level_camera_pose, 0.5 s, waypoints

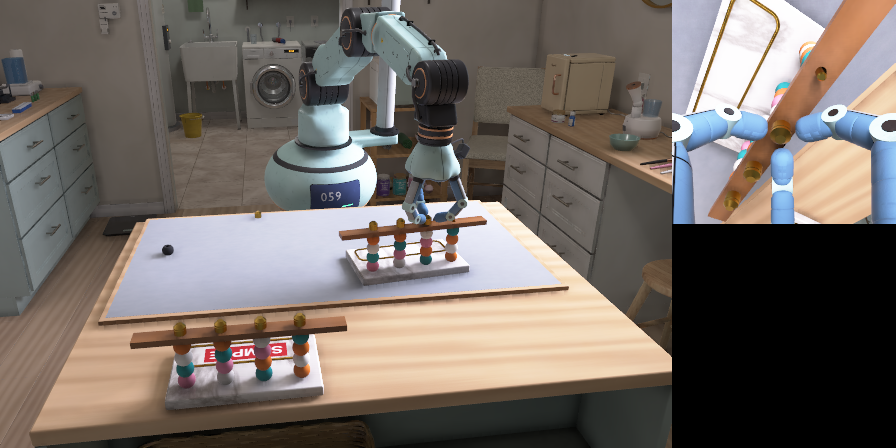R 164 402 987, -2 100 3, 24 3 -97, 24, tips 0 -22 132, 17 9 132, -17 8 132. Base. Camera 516, 0 38 92, 100 1 0
R541601497498600503524503403024t500500500i500500500m500500500 B500500500

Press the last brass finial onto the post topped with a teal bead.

R538595499500600500524500403044t500492501i510506501m491507501
